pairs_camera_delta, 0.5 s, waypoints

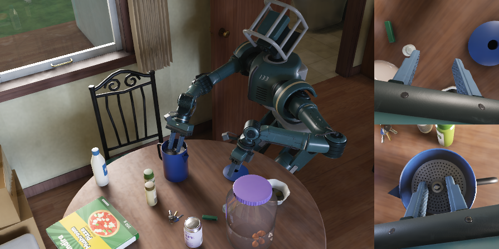R -55 101 1816, -25 95 19, -82 -31 48, 31. L 189 185 1707, -27 79 55, 54 -35 77, 55. Base. Camera 1317, -5 -80 -60

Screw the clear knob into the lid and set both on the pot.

R: position x=+0 y=+0 z=+0 rotation rx=-0.1 ry=-0.1 rz=+0.1 | L: position x=-11 y=+4 z=+10 rotation rx=-3.3 ry=+13.4 rz=+3.3 | base forward=+0 left=+0 turn_left=+0.0
